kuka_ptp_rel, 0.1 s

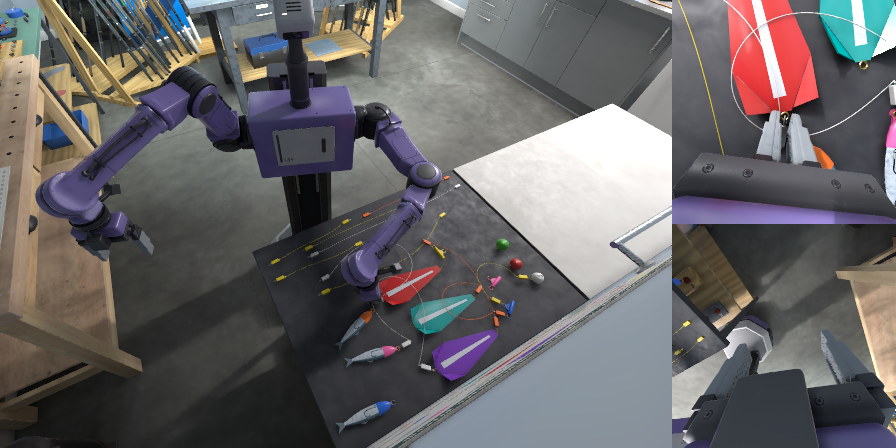R joints 151 -2 -42 81 49 -94 -14, 490 -467 273, 0 0 -100, 0 -100 0, 94. L joints 86 23 85 73 34 120 95, 590 169 19, 3 34 -94, 100 -9 0, 13. Torso joints 685. Base. Camera 957 -20 934, -58 9 -81, 14 99 1

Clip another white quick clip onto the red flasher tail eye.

R: PTP_REL {A1 -0.28, A2 0.06, A3 0.11, A4 -0.31, A5 0.05, A6 -0.08, A7 0.21}
L: PTP_REL {A1 -0.04, A2 -0.35, A3 -0.12, A4 -0.65, A5 0.04, A6 -0.02, A7 -0.24}
L: GRIP(25.7)
